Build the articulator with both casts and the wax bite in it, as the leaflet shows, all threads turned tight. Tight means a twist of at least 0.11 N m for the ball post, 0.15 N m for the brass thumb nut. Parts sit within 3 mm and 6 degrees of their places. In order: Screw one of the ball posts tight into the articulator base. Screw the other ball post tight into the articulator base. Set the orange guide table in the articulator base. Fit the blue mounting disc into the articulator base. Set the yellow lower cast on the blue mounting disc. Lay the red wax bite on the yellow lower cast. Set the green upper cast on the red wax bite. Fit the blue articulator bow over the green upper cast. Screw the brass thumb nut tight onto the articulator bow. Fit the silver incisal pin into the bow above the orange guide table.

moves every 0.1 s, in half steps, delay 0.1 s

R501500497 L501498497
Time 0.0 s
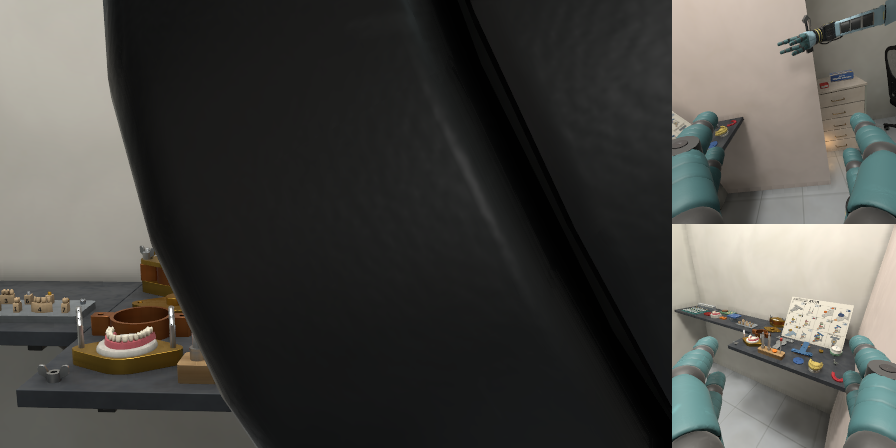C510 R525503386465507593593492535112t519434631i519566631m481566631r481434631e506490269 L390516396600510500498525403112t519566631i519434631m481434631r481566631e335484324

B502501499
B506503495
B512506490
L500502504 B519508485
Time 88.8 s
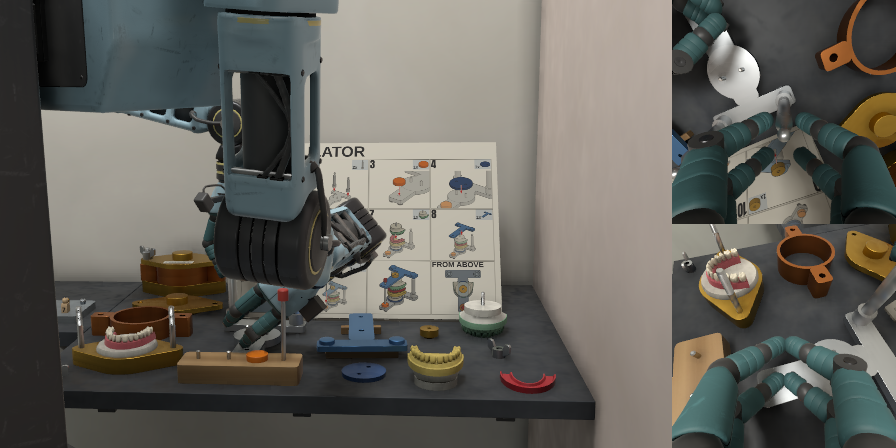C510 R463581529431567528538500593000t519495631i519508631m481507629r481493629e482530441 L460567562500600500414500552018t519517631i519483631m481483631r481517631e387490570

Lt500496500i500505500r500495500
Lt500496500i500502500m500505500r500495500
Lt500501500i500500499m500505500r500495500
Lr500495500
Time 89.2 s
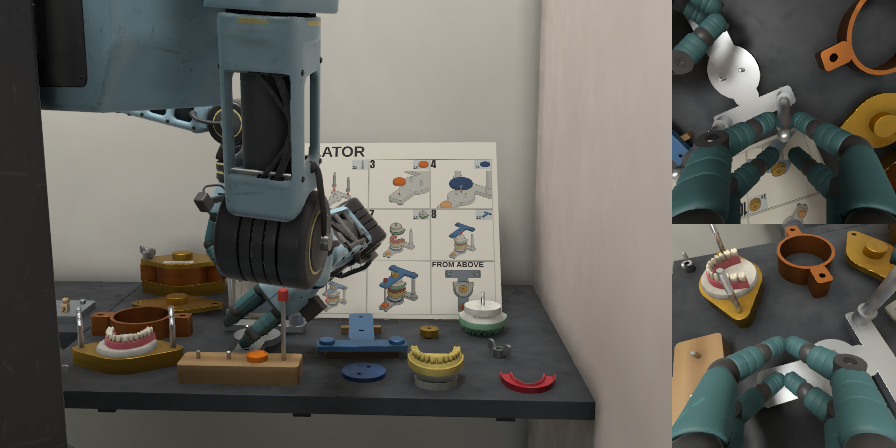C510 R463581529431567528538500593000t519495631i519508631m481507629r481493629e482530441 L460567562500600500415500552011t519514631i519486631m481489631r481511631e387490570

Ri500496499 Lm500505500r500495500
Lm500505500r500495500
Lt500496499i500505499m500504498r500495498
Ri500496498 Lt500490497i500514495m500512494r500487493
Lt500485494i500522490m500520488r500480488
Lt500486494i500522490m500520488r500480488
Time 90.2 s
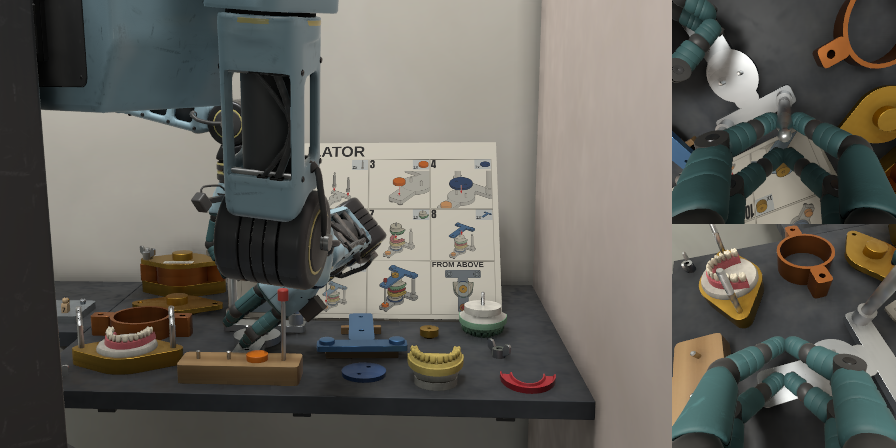C510 R463581529431567528538500593000t519495631i519508630m481507629r481493629e482530441 L460567561500600500424500565008t519512630i519488630m481494630r481505630e388490570

L512498482500626500500
L509500479500638500500e519486508
L506500477500644500500
L502500476500644500500
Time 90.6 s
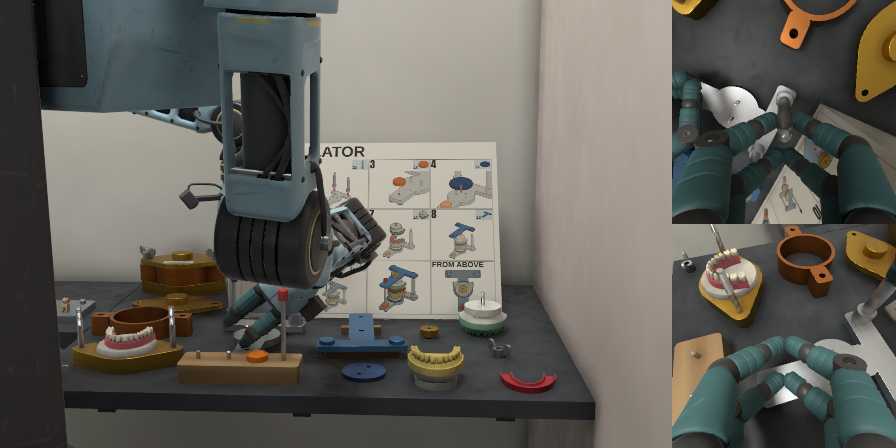C510 R463581529431567528538500593000t519495631i519508630m481507629r481493629e482530441 L462567559500600500478500598008t519512630i519488631m481494630r481505630e390489571

Ri500497499 L496500476500646500500
L492500478500644500500
L488500480500644500500
L483500483500644500500e499480507
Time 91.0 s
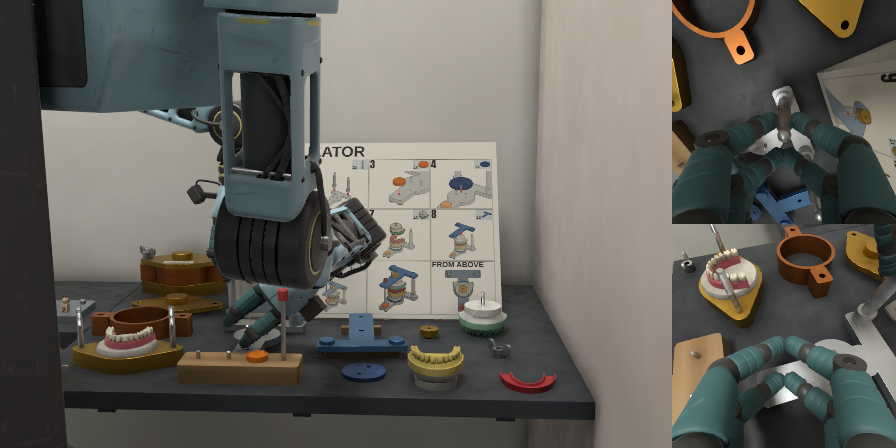C510 R463581529431566528538500593000t519495631i519508631m481507629r481493629e482530441 L461567555500600500557500582008t519512630i519488631m481494630r481505630e392487572

L480500486500646500500e498476509
L479500491500646500500
L478500495500644500500
L477500499500644500500
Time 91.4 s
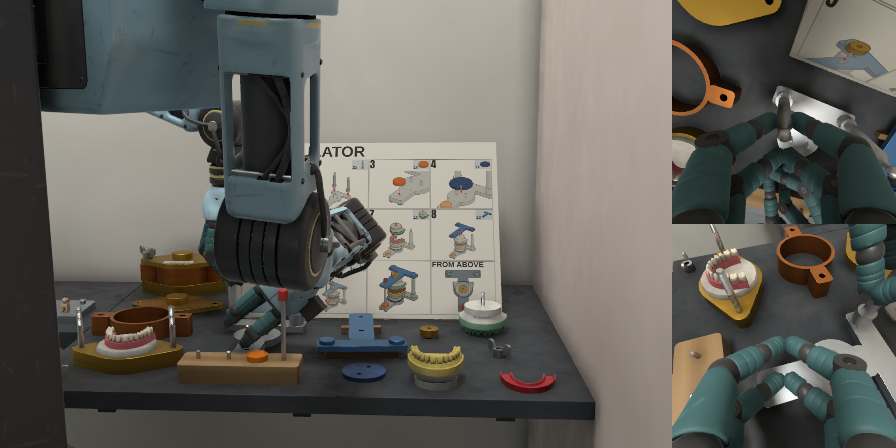C510 R463581529431566528538500593000t519495631i519508631m481507629r481493629e482530441 L458567553500600500599500514008t519512630i519488631m481494630r481505630e391483573

L478500505500644500500
L480500509500646500500e491474505
L483500512500646500500
L486500517500644500500
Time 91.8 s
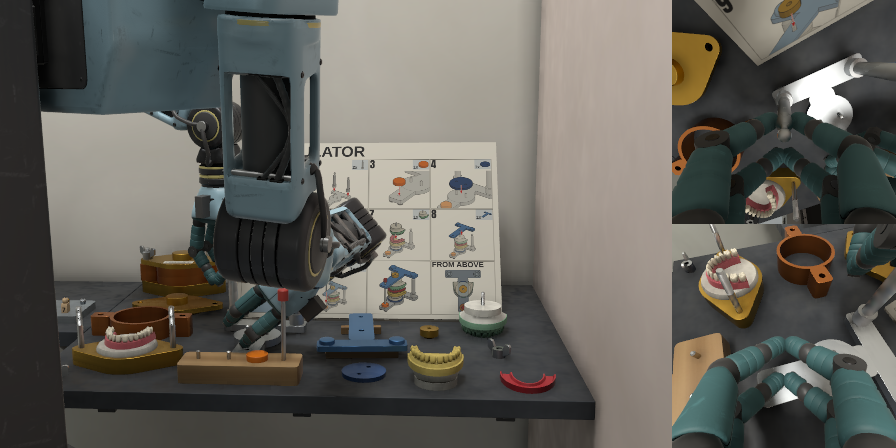C510 R463581529431567528538500593000t519495631i519508631m481507629r481493629e482530441 L454567554500600500578500437008t519512630i519488631m481494630r481505630e389480574

L490500518500644500500
L493500521502644501500i500522489
L498500522502646501500
L503500521500646500500e513476506
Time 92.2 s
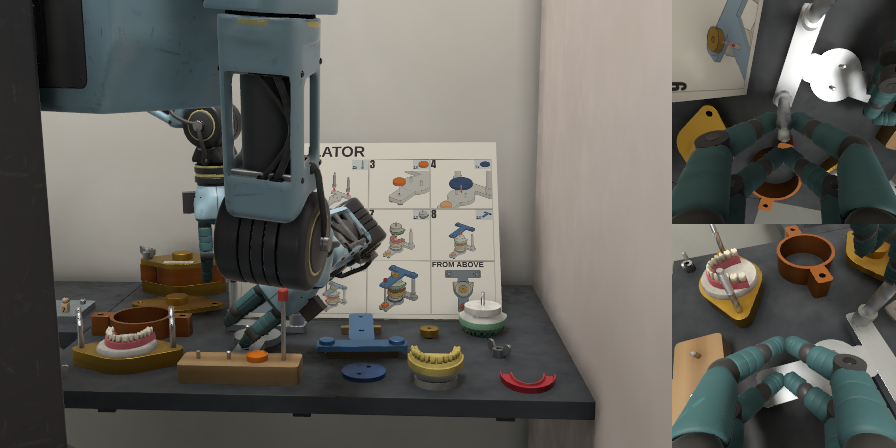C510 R463581529431567528538500593000t519495631i519508631m481507629r481493629e482530441 L453567557500600500507500400008t519512630i519488631m481494630r481505630e388476575

L508500519500646500500e516478506
L512500517500644500500
L516500516500644500500
L520500511500646500500
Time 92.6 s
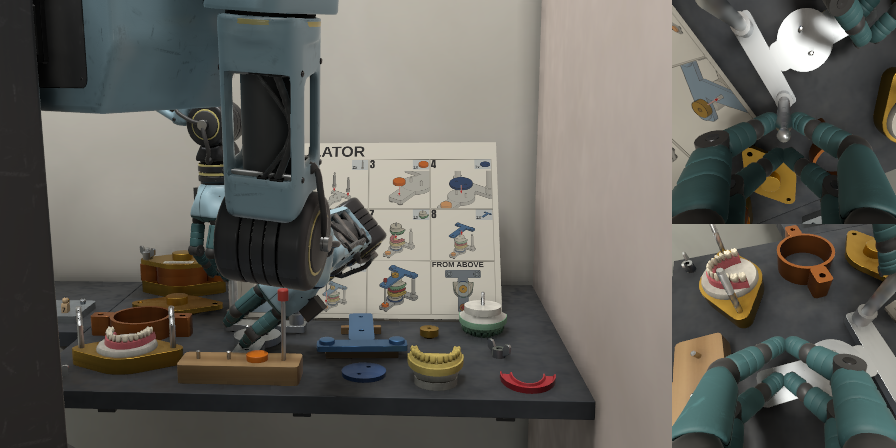C510 R463581529431567528538500593000t519495631i519508631m481506629r481493629e482530441 L454567561501600500432500427008t519512630i519488631m481494630r481505630e390473576

Rm500499500 L519500508500632500500
L516500503502610501500
L513500500502576501500
L506500499500542500500
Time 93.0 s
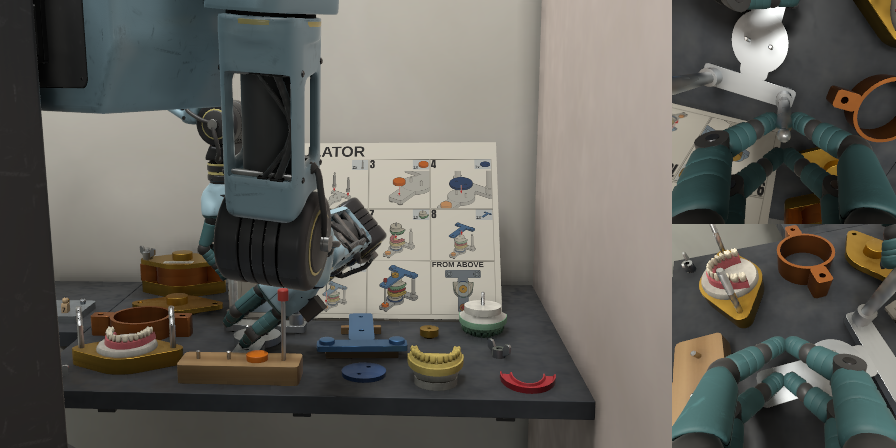C510 R463581529431567528538500593000t519495631i519508631m481506629r481493629e482530441 L457567562500600500401500490008t519512630i519488631m481494630r481505630e393471576

L501500498500518500500
hold
hold
hold
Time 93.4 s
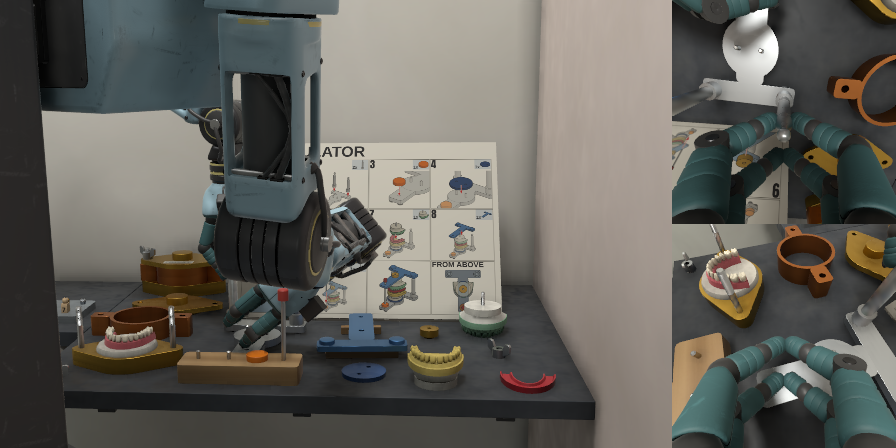C510 R463581529431566528538500593000t519495631i519508631m481506629r481493629e482530441 L457567562500600500400500502008t519512630i519487631m481494630r481505630e394471576

Lt500494498i500512495m500510495r500490495
Lt500499500i500499500m500499500r500499500
Lt500502500i500498500m500498500r500502500
Lt500504500i500496500m500496500r500504500
L501500498t500505500i500497500m500497500r500504500
Lt500503500
Lt499500500i500499500m500494500r500507500
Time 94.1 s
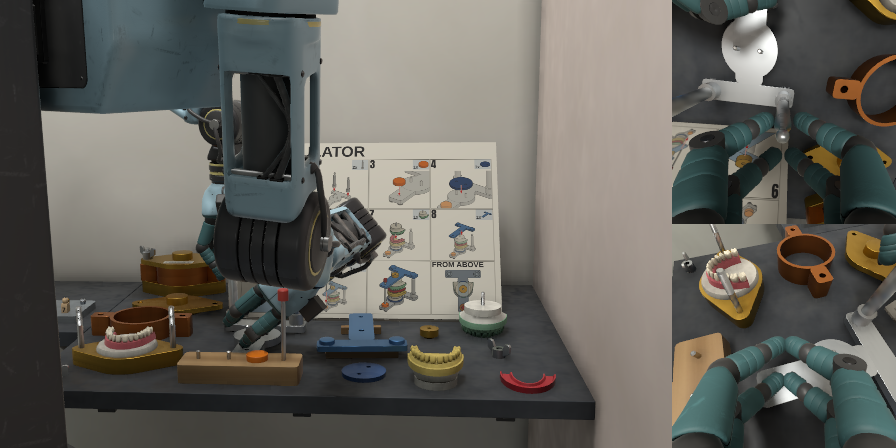C510 R463581529431567528538500593000t519495631i519508631m481506629r481493629e482530441 L457567562500600500400500502017t519517631i519483631m481490631r481509631e395471576

Lt500499500m500494500r500507500
L498500499500486500500
L494500498500464500500t500501500m500497500r500504500
Rr500502500 L490500497500430500500e487500500
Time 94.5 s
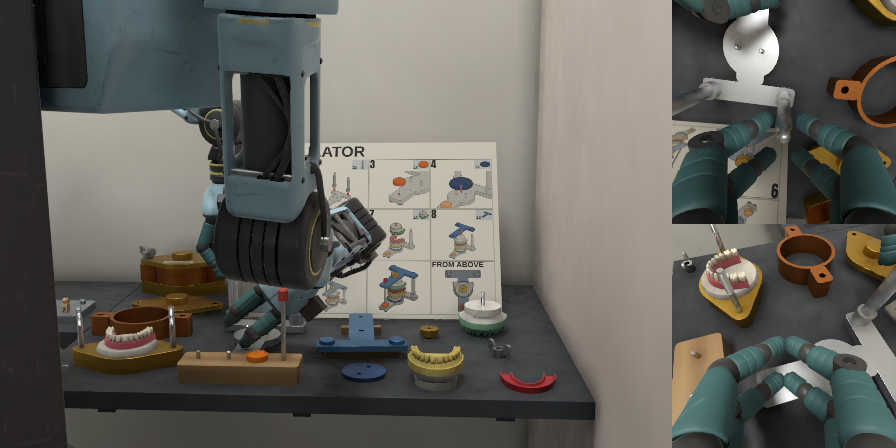C510 R463581529431567528538500593000t519495631i519508631m481506629r481493629e482530441 L457567562500600500400500499017t519516631i519483631m481485631r481515631e395471576

L484498494500398500500m500499500e483502499
L482498490500374500500
L480500486500362500500
L484500482500356500500
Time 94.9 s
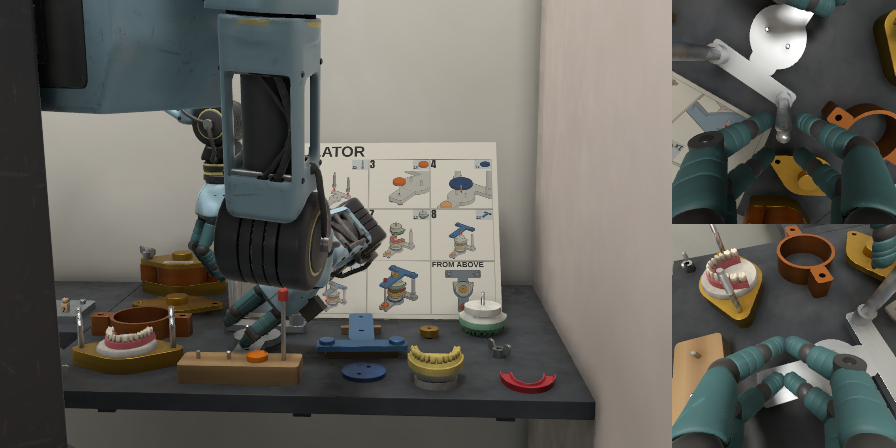C510 R463581529431567528538500593000t519495631i519508631m481507629r481493629e482530441 L455567561500600500416500445018t519517631i519483631m481484631r481517631e392472576

L487500479500356500500
L492500478500356500500
L496500476500356500500e495516496
L501500477500354500500
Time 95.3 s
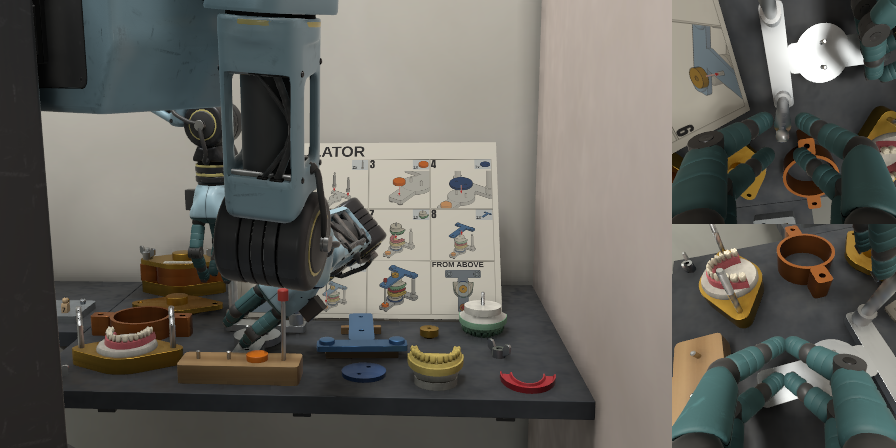C510 R463581529431567528538500593000t519495631i519508631m481507629r481494629e482530441 L453567558500600500483500402018t519517631i519483631m481484631r481517631e388475575

L506500477500354500500
L511500478500354500500
L517500480500356500500
L518500484500356500500
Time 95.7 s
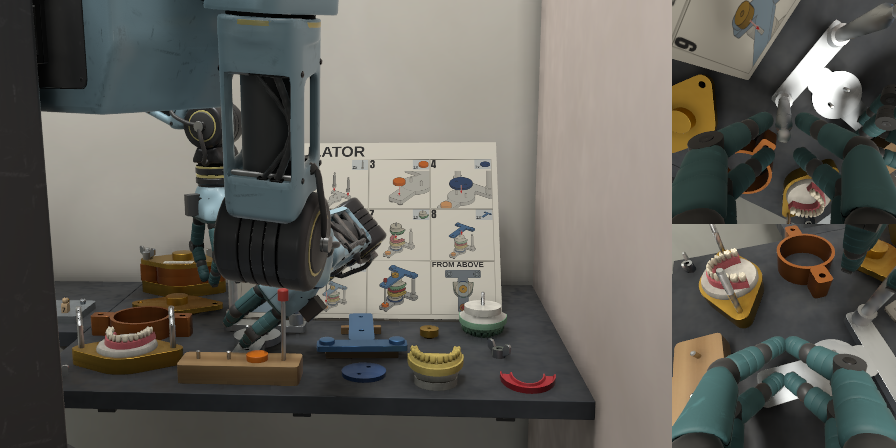C510 R463581529431567528538500593000t519495631i519508631m481507629r481494629e482530441 L454567555500600500561500421018t519517631i519483631m481484631r481517631e388478574

L520500488500356500500e514520496
L522500492500356500500e515516497
L524500496500356500500
L524498502500354500500
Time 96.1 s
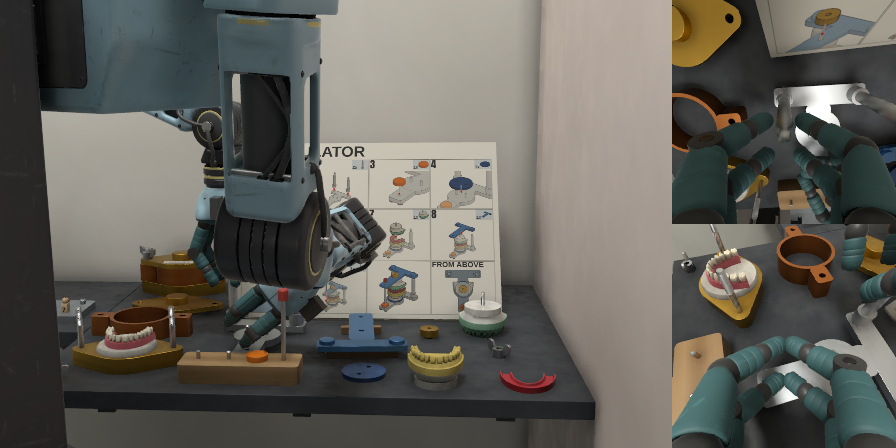C510 R463581529431567528538500593000t519495631i519508631m481507629r481494629e482530441 L457567553500600500600500490018t519517631i519483631m481484631r481517631e390481574

L522500505500354500500
L518500510500354500500
L517500514500356500500
L513500516500356500500e502516494
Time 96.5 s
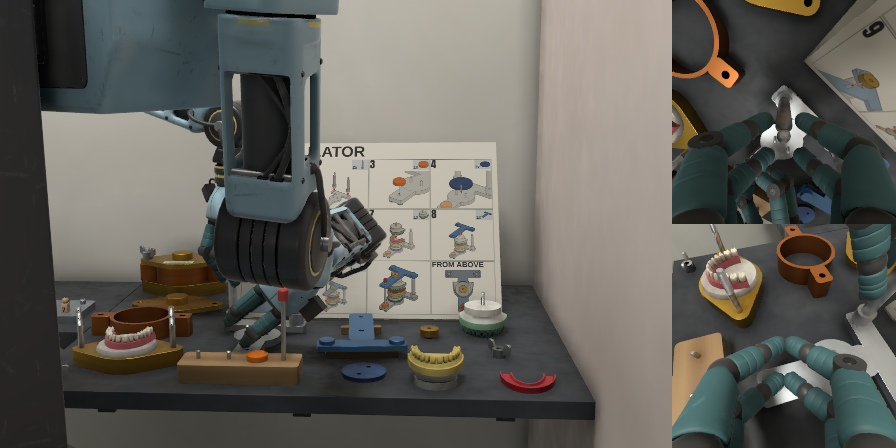C510 R463581529431567528538500593000t519495631i519508631m481507629r481494629e482530441 L460567554500600500575500567018t519517631i519483631m481484631r481517631e392485573

L510500519500356500500e499514494
L506500521500356500500e495510496
L501500521500356500500
L495500522500356500500
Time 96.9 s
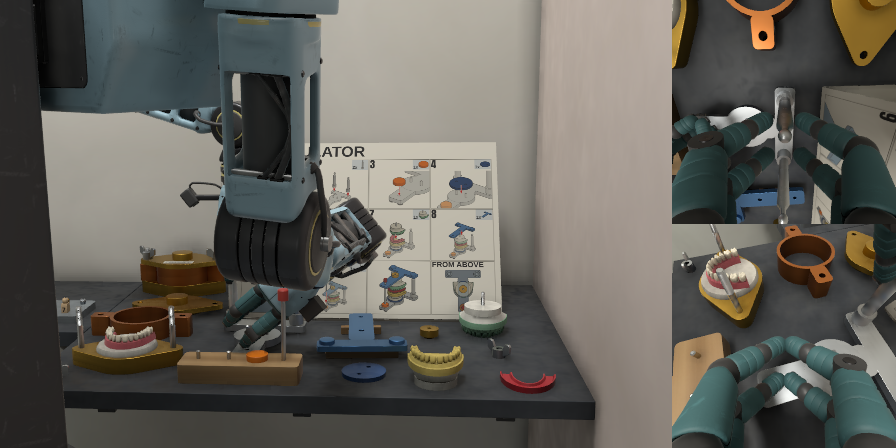C510 R463581529431567528538500593000t519495631i519508631m481507629r481494629e482530441 L462567558500600499502501600018t519517631i519483631m481484631r481517631e391488572

L491500521500356500500
L489500517500368500500
L490500512500390500500
L492500506502424501500
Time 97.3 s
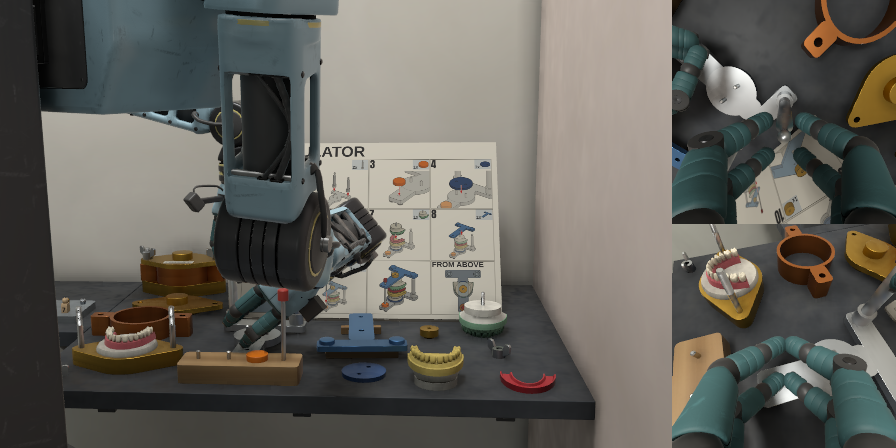C510 R463581529431567528538500593000t519495631i519508631m481507629r481494629e482530441 L461567561500600499431501572018t519517631i519483631m481484631r481517631e389490571

L495498503
L497500500500484500500
hold
hold
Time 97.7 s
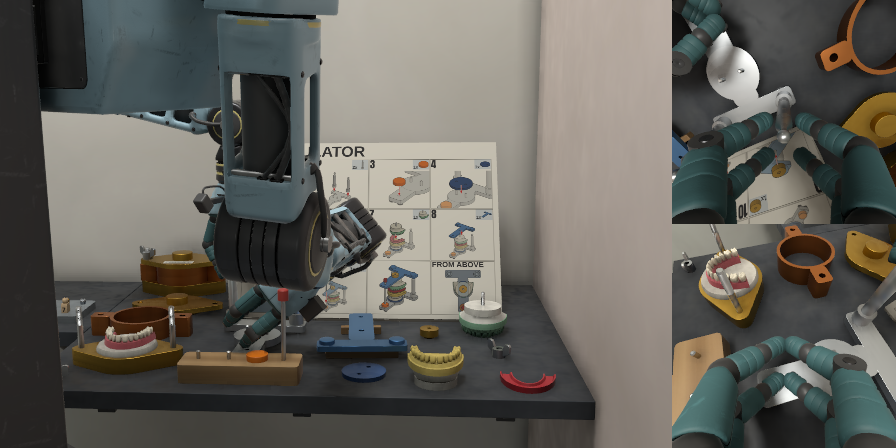C510 R463581529431567528538500593000t519495631i519508631m481507629r481494629e482530441 L460567562500600500415500552018t519517631i519483631m481484631r481517631e387491570

hold
Lt500496500i500505500m500504500r500496500
hold
Rm500498500 Lr500496500
Lt500496500i500505500m500504500r500496500
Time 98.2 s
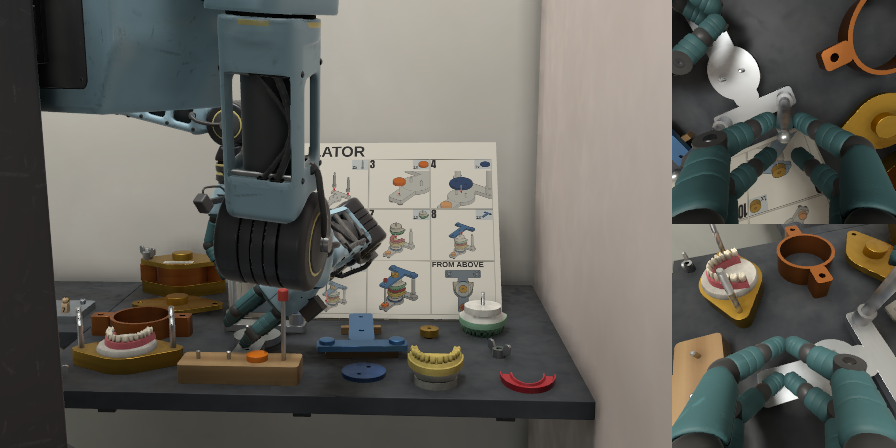C510 R463581529431567528538500593000t519495631i519508631m481507629r481494629e482530441 L460567562500600500415501552012t519514631i519486631m481486631r481514631e387491570

Lt500501500i500500499m500504500r500496500
Lr500496500
Li500500499m500504500r500496500
Lm500504500r500496500
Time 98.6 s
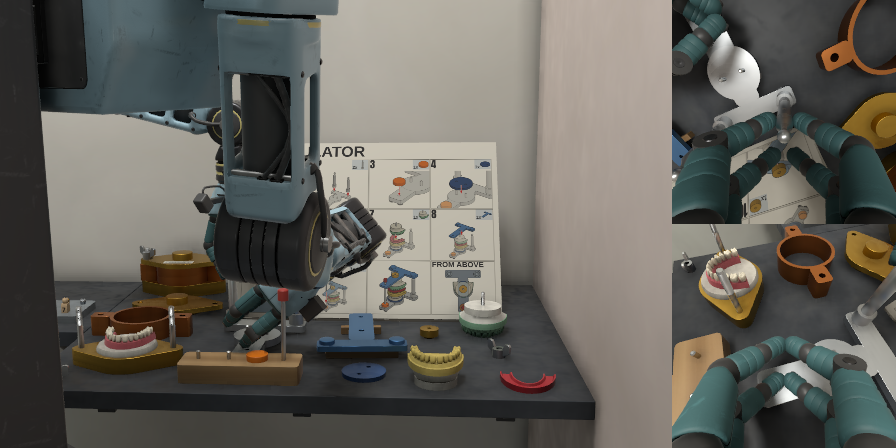C510 R463581529431567528538500593000t519495631i519508631m481507629r481494629e482530441 L460567562500600500415501552013t519515631i519486631m481490631r481510631e387491570

Li500499500m500504500r500496500
Lm500504500r500496500
Lt500497499i500505498m500504498r500496498
Lt500491497i500514495m500512494r500487494
Lt500496500i500504500m500503500r500497500
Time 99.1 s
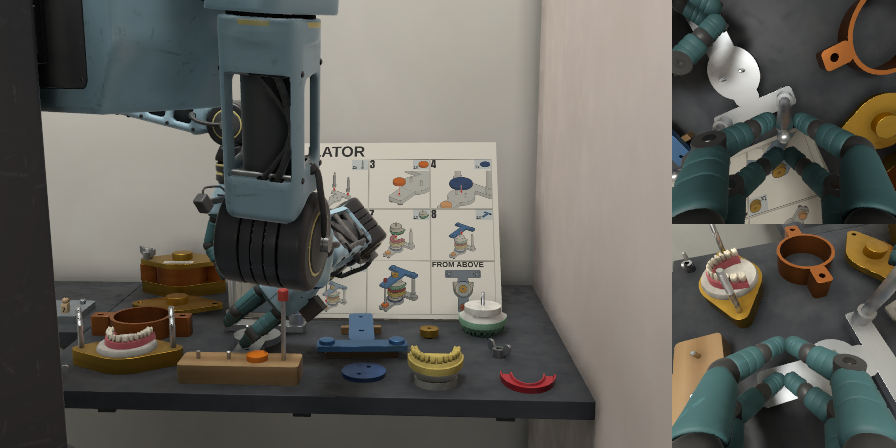C510 R463581529431567528538500593000t519495631i519508631m481507629r481494629e482530441 L460567562500600500415501552012t519514631i519486630m481493631r481507631e387491570

Lt500498499i500503499m500505498r500494498
Lt500493497i500512495m500513493r500487493
Lt500487494i500520490m500521488r500479487
L503500497500512500500m500521487r500478487
L505498494500536500500i500520490m500521488
L508498491500570500500e513490506
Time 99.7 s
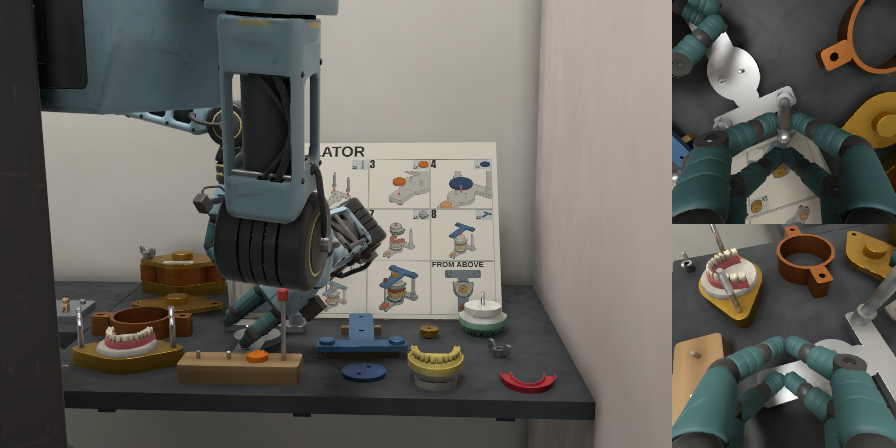C510 R463581529431567528538500593000t519495631i519508631m481507629r481494629e482530441 L460568562500600500416501555008t519512630i519488630m481495630r481505630e387491570

L511498486500602500500e519486508
L512498482502626501500
L509498479500638500500
L506498477500644500500
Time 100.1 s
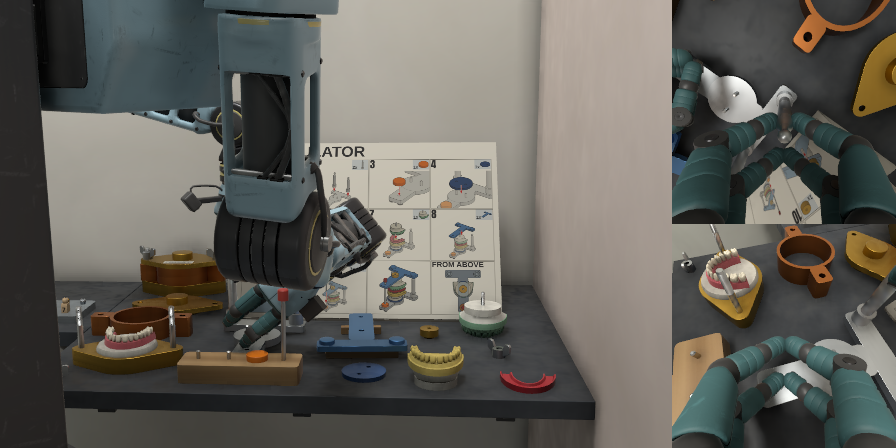C510 R463581529431567528538500593000t519495631i519508631m481507629r481493629e482530441 L462568560500600500459500591008t519513630i519488630m481495630r481505630e390489571

L502498476500644500500
L496498476500646500500
L492500478500646500500e506480508
L488498480500644500500e504478508
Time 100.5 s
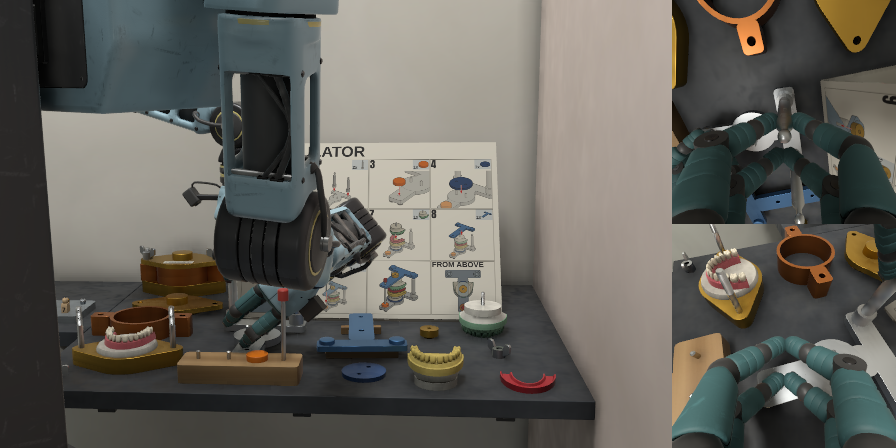C510 R463581529431567528538500593000t519495631i519508631m481507629r481494629e482530441 L462568556500600500539500592008t519512630i519488630m481495630r481505630e391488572

L486498483500644500500e501476508
L482498488500644500500
Ri500496498 L479498491500644500500
L478498495500644500500
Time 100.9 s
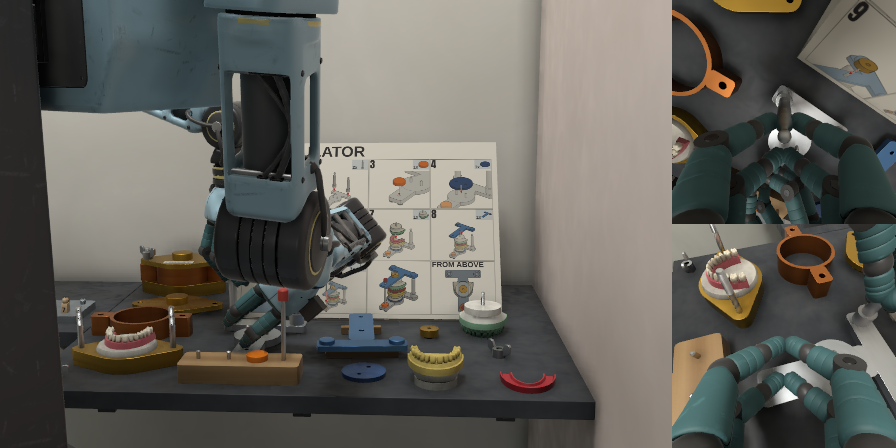C510 R463581529431566528538500593000t519495631i519508631m481507629r481494629e482530441 L459568553500600500594500534008t519512630i519488630m481495630r481505630e392484573

L477500499500646500500
L479500503500646500500e492476506
L480500509500646500500e492474506
L483498512500644500500e492472506
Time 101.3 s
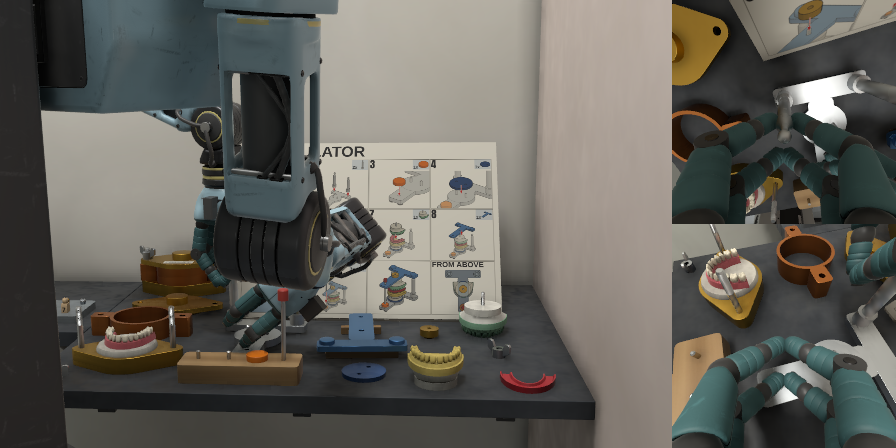C510 R463581529431567528538500593000t519495631i519508630m481507629r481493629e482530441 L455568554500600500589500454008t519512630i519488630m481495630r481505630e390481574

L484498516500644500500
L490500518500644500500
L493500521500646500500
Ri500497499m500499500 L499498520500646500500
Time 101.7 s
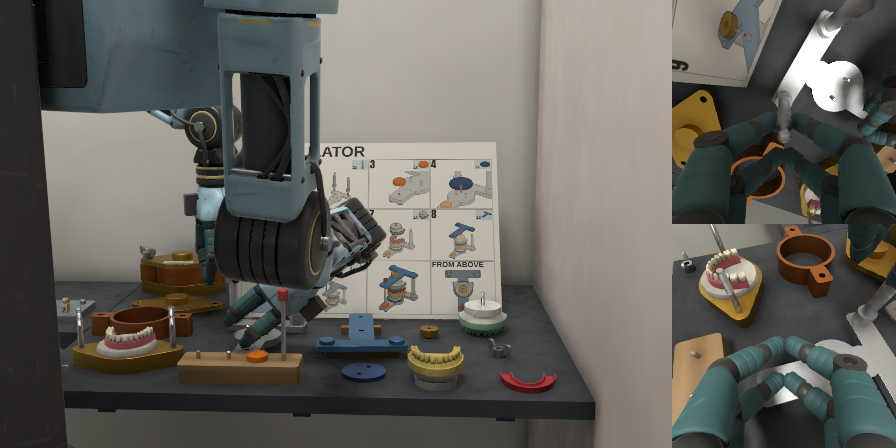C510 R463581529431567528538500593000t519495631i519508630m481506629r481493629e482530441 L453568557500600500527500404008t519512630i519488630m481495630r481505630e389477575

L503498521500646500500e509480505
L508500519500644500500e516480506
L512500517501644498500e519480505
Rr500501500 L515500513500644500500
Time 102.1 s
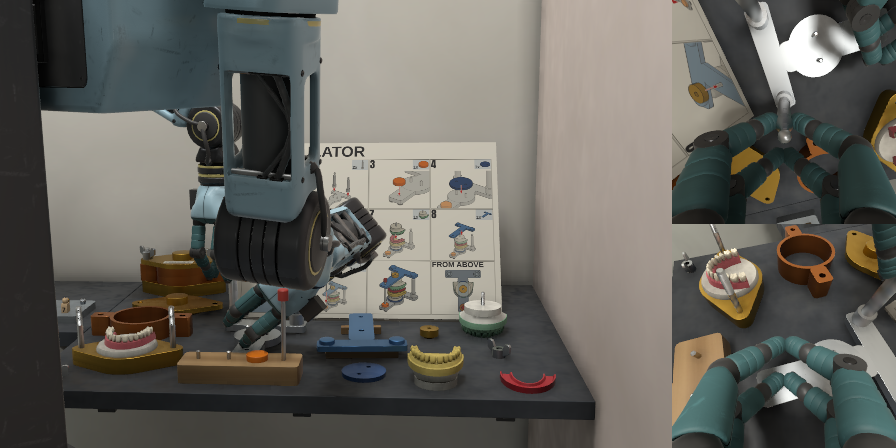C510 R463581529431567528538500593000t519495631i519508631m481506629r481493629e482530441 L454568560500600500448500415008t519512630i519488630m481495630r481505630e390474575

L520498511500646500500
L518498507500632500500
L516498503500610500500
L510498500500576500500
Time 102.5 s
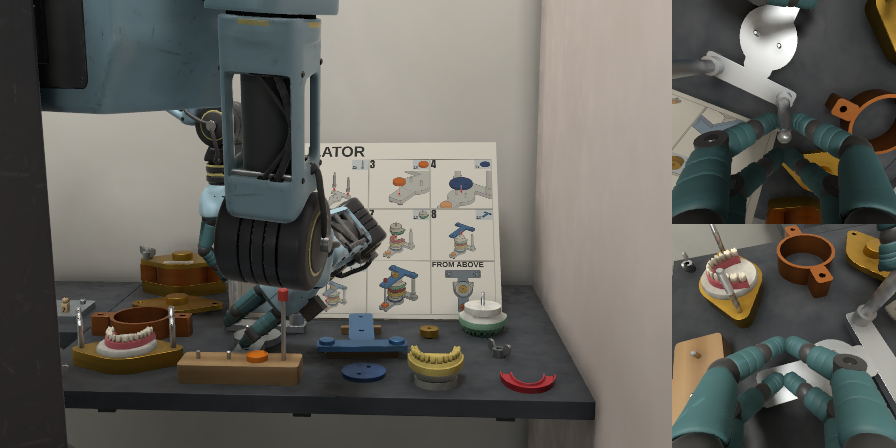C510 R463581529431567528538500593000t519495631i519508631m481506629r481493629e482530441 L456568562500600500403500477008t519512630i519488630m481495630r481505630e393472576

L506500499500542500500
hold
L501498498
hold
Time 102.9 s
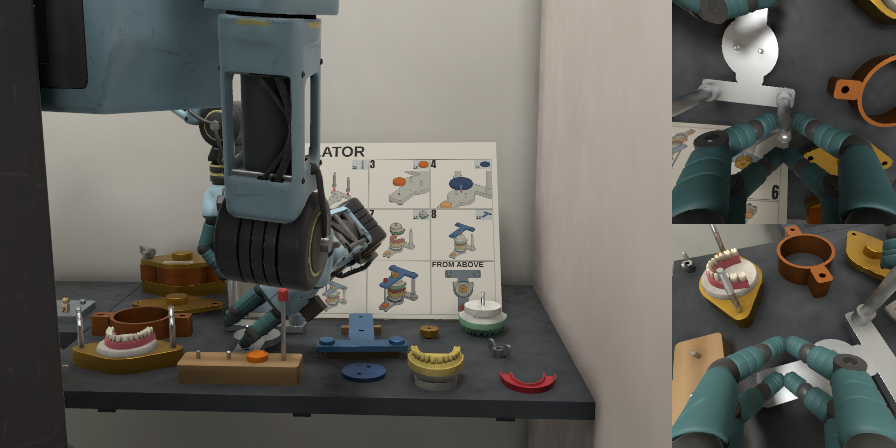C510 R463581529431567528538500593000t519495631i519508631m481506629r481493629e482530441 L457568562500600500400500502008t519512630i519488630m481495630r481505630e395471576

hold
Lt500494498i500511496m500511495r500489495
Lt500499500i500499500m500501500r500501500
Lt500502500i500498500m500498500r500502500
L501500498t500504500i500496500m500496500r500504500
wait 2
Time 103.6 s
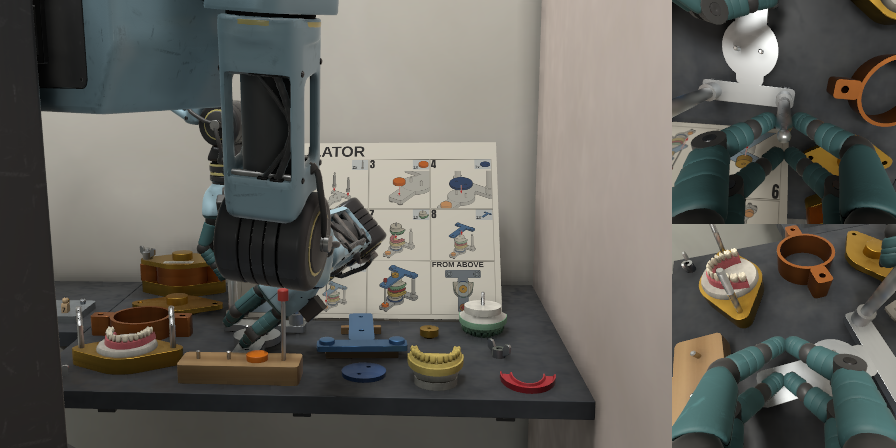C510 R463581529431567528538500593000t519495631i519508631m481506629r481493629e482530441 L457568562500600500400500502013t519515630i519485631m481492631r481508631e395471576

Lt500499500i500499500m500493500r500508500
Lt500499500m500493500
L498498499500488500500t500500501
L494498498500464500500m500496500
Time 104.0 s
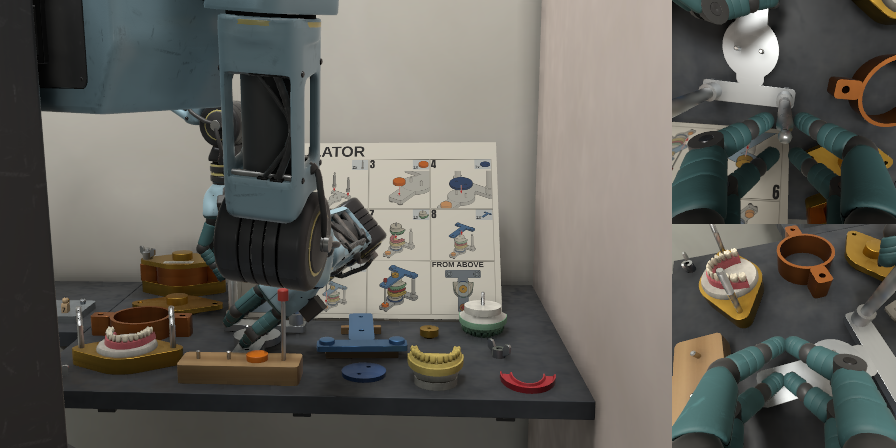C510 R463581529431567528538500593000t519495631i519508631m481506629r481493629e482530441 L458568562500600500400500502016t519516630i519484631m481487631r481514631e395471576

L488498495500430500500
L484498494502398501500r500501500e483504499
L482498490502374501500e478508498
L482498488500362500500e477510497
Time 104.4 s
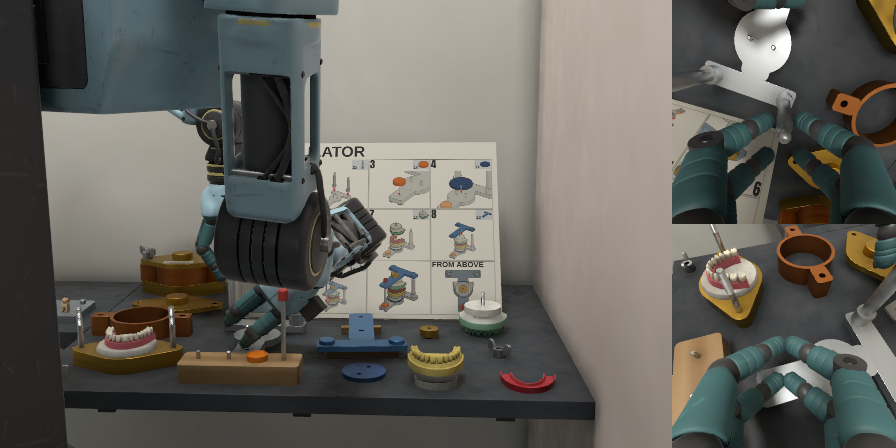C510 R463581529431567528538500593000t519495631i519508631m481506629r481493629e482530441 L456568562500600500404500471017t519517631i519484631m481483631r481517631e393472576

L484500482500356500500e480512496
L488500480500356500500
L492500478500354500500
L496500476500354500500
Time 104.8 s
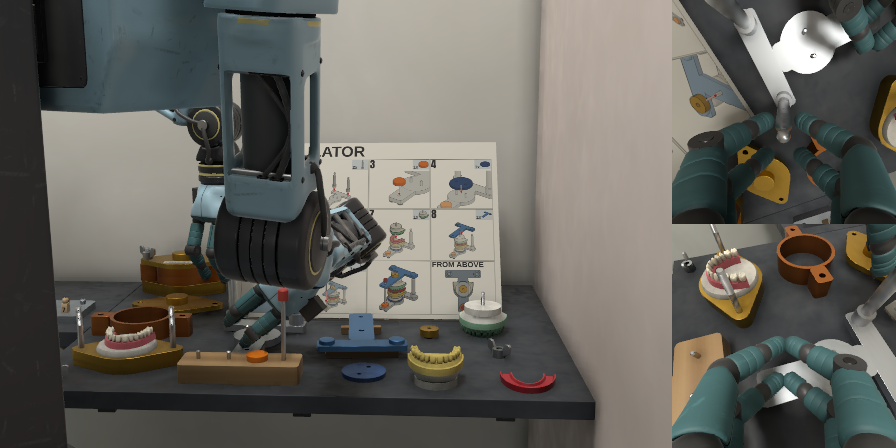C510 R463581529431567528538500593000t519495631i519508631m481506629r481493629e482530441 L453567559500600500463500407017t519517631i519484631m481483631r481517631e389474575

L502500476500354500500
L506500477500356500500
L509500479500356500500e505518497
L514500480500356500500
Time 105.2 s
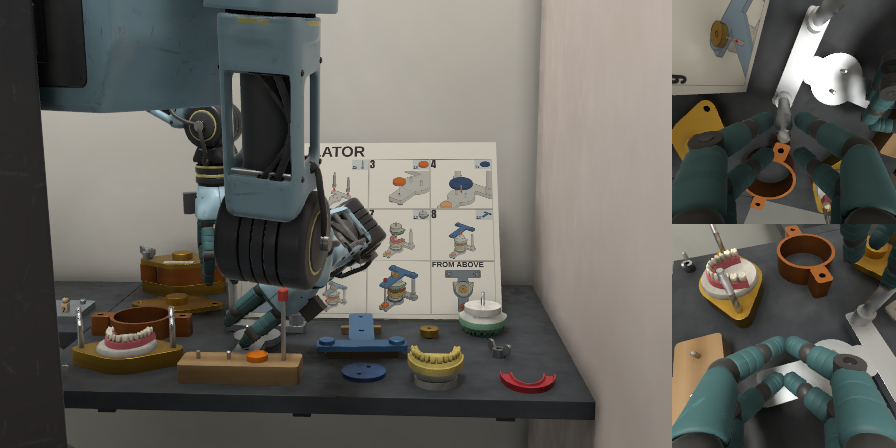C510 R463581529431567528538500593000t519495631i519508631m481506629r481493629e482530441 L453567556500600500534500406017t519517631i519484631m481483631r481517631e388477575

L517500483500354500500
L521500487500354500500
L522500492500356500500
L524498496500356500500e514520496
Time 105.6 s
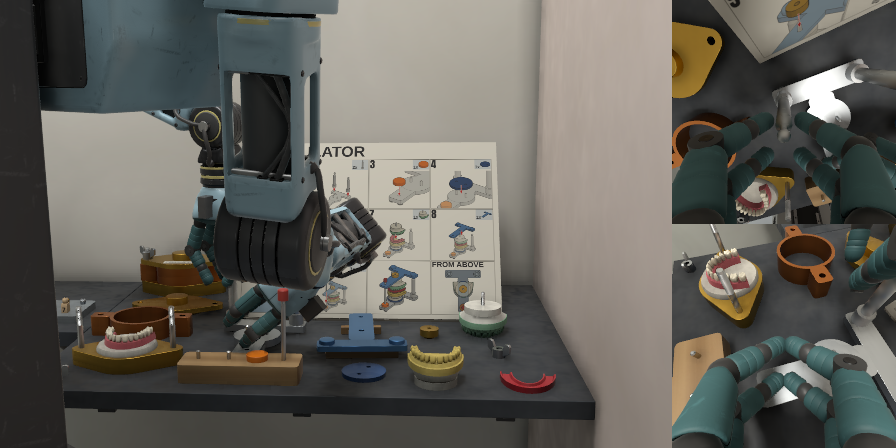C510 R463581529431567528538500593000t519495631i519508631m481506629r481493629e482530441 L456567553500600500592500461017t519517631i519484631m481483631r481517631e390480574

Ri500496498 L522498502500356500500e511518496
L523498506500354500500e511516496
L521500509500356500500
L517500514500356500500
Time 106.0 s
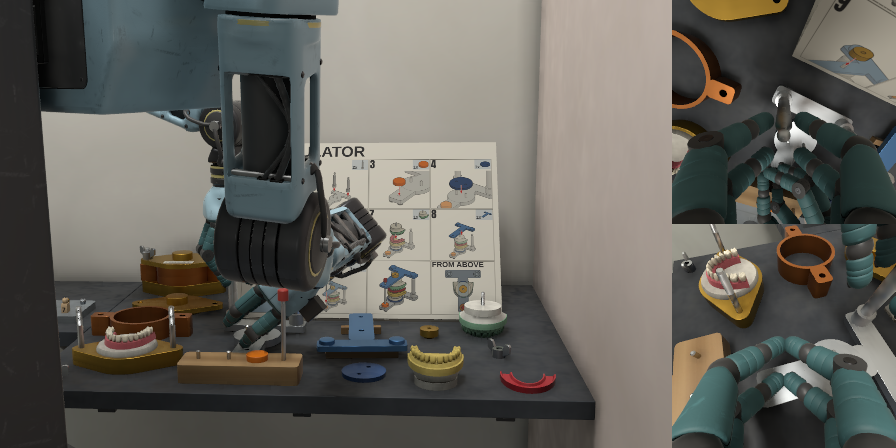C510 R463581529431567528538500593000t519495631i519508630m481506629r481493629e482530441 L459567553500600500591500541017t519517631i519484631m481483631r481517631e391484573

L514500517500356500500
L509500520500354500500
L505500519500354500500
L501500521502356501500e494510495
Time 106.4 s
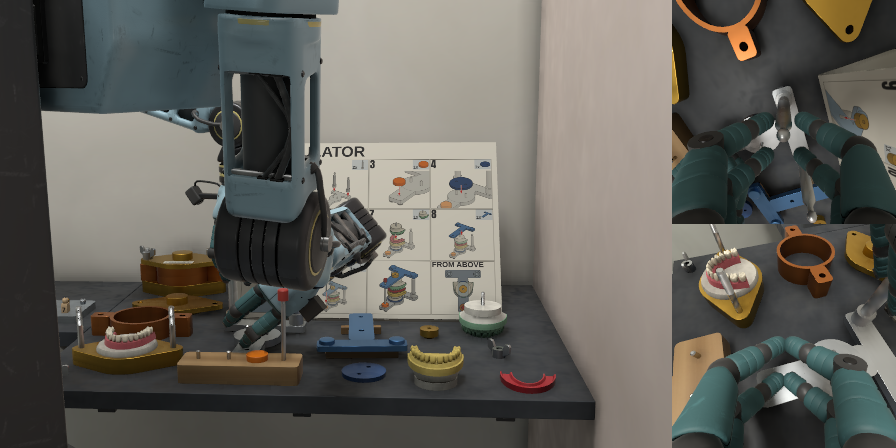C510 R463581529431567528538500593000t519495631i519508630m481506629r481493629e482530441 L462567556500600500532500595017t519517631i519484631m481483631r481517631e392487572

L495500522502356501500
L493500521500356500500
L489500517500368500500
L490500512500392500500
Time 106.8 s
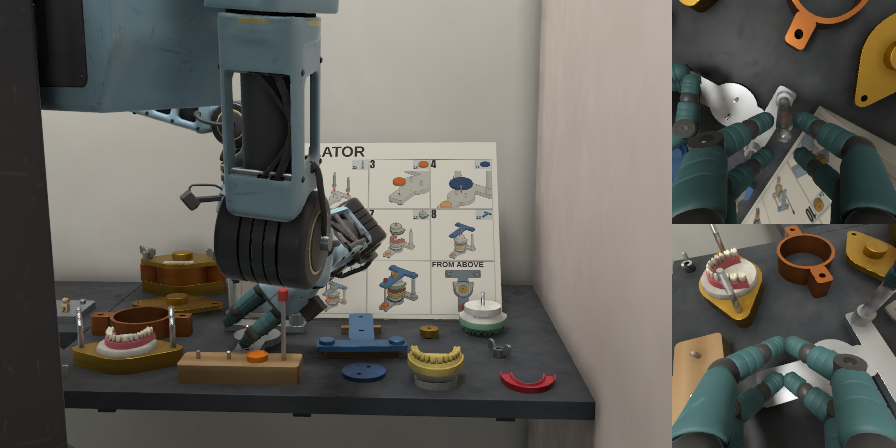C510 R463581529431566528538500593000t519495631i519508630m481506629r481493629e482530441 L461567560500600500444500583017t519517631i519484631m481483631r481517631e389490571

L491500508500424500500
Ri500497499
hold
hold
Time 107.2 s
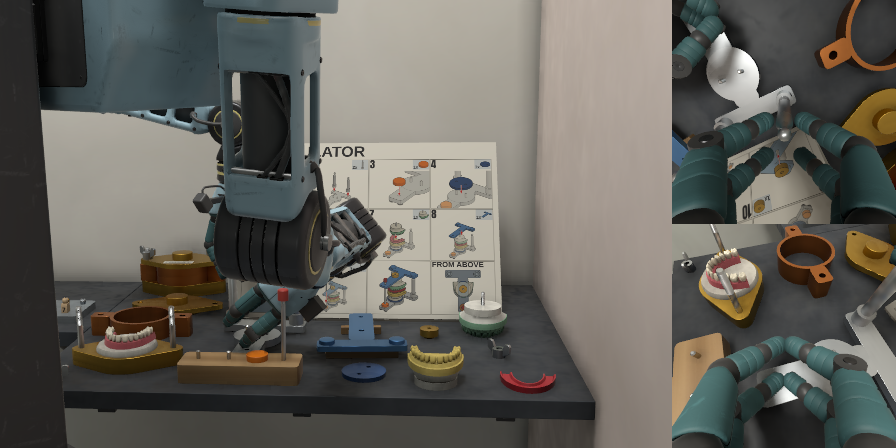C510 R463581529431567528538500593000t519495631i519508630m481506629r481493629e482530441 L460567562500600500416500554017t519517631i519484631m481483631r481517631e387491570

hold
hold
Lt500494500i500504501m500504500r500495500
hold
Lm500504500r500495500
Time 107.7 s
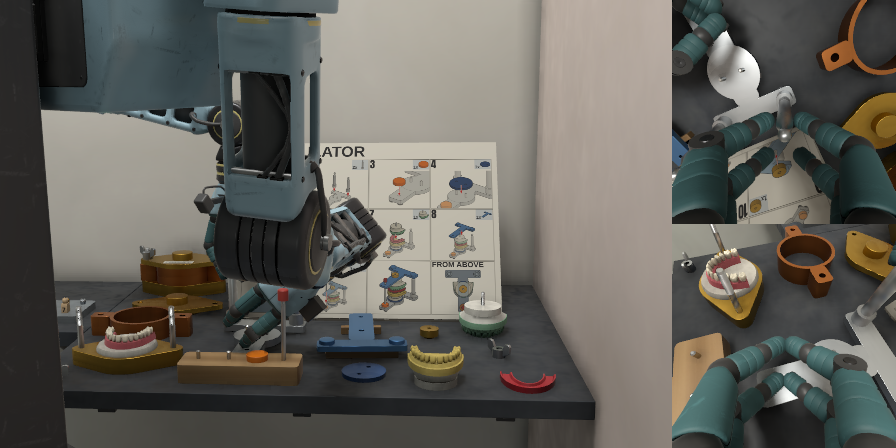C510 R463581529431567528538500593000t519495631i519508630m481506629r481493629e482530441 L460567562500600500415500552013t519514631i519485631m481484631r481515631e387491570

Lt500500499m500504500r500495500
Rr500502500 Li500500499m500504500r500495500
Lm500504500r500495500
Lm500504500r500495500
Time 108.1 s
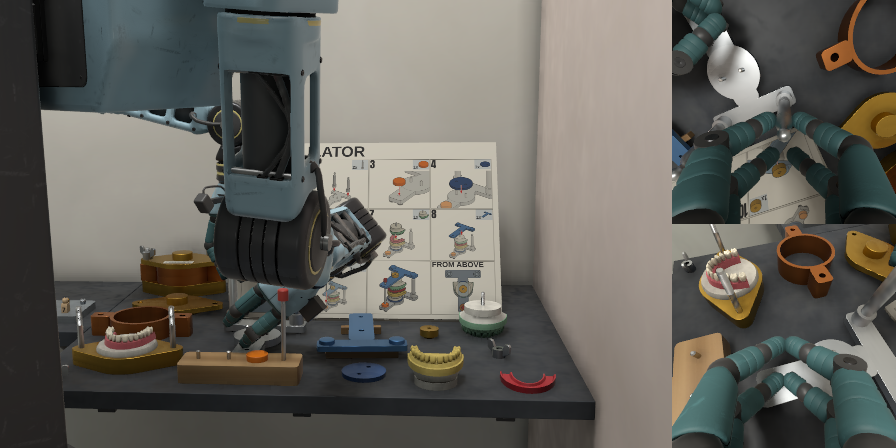C510 R463581529431567528538500593000t519495631i519508630m481506629r481493629e482530441 L460567562500600500415500552012t519514631i519486632m481489631r481510631e387491570

Lm500504500r500495500
Lm500504500
Lm500505500
Lt500495498i500508497m500507496r500492496
Lt500489496i500516493m500515492r500484491
Lt500485493i500522489m500521487r500478486
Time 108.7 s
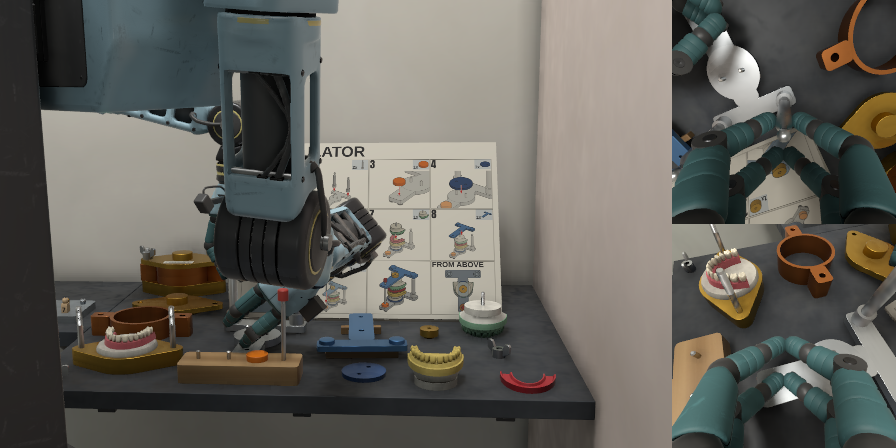C510 R463581529431567528538500593000t519495631i519508630m481506629r481493629e482530441 L460568562500600500415500552010t519513631i519487630m481493631r481506631e387491570

Li500521490m500520488r500479487
L503498497502512501500
L505498494502534501500
L509498489500568500500t500487495
L511498486500602500500e516488508
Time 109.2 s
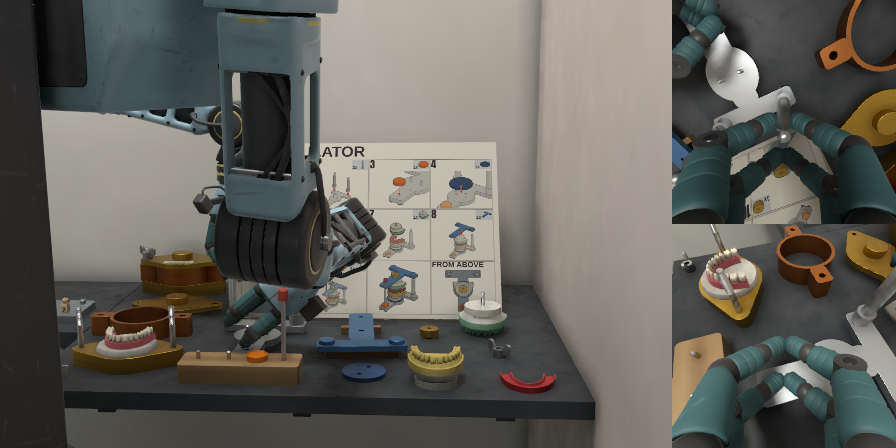C510 R463581529431567528538500593000t519495631i519508630m481506629r481493629e482530441 L460568562500600500418500557008t519512630i519488630m481494630r481504630e388491570

L511498480500628500500e518484510
L508498478500640500500e518484510
L505498475500644500500e515486507
Ri500496499 L500498474500644500500e512484507
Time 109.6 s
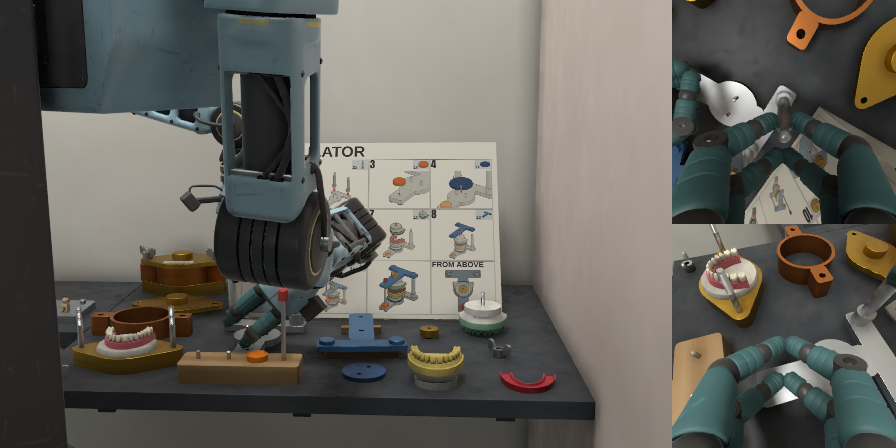C510 R463581529431567528538500593000t519495631i519508630m481506629r481493629e482530441 L462568559500600500469500595008t519512630i519488630m481494630r481504630e390489571

L496498476500644500500
L492498478500644500500
Ri500496498 L488498480500644500500
L483498483500644500500
